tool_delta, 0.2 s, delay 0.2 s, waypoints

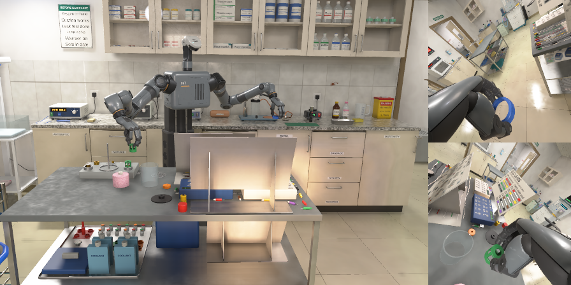R -389 423 1684, 0 100 -1, 85 -1 -53, 27, tips 17 25 124, 26 69 125, 6 68 124, -14 43 57. L 454 417 2525, 0 100 1, -63 -1 78, 50, tips 17 -13 123, 27 -80 124, 6 -79 124, -14 -43 56. Base. Camera 656, 0 24 97, 100 -2 0

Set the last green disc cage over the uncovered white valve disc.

R500452513501500500486t501511498i500494499m500495498r500500500 L500500501500500500486t501483497i499509499m500508498r500500500 B500500500
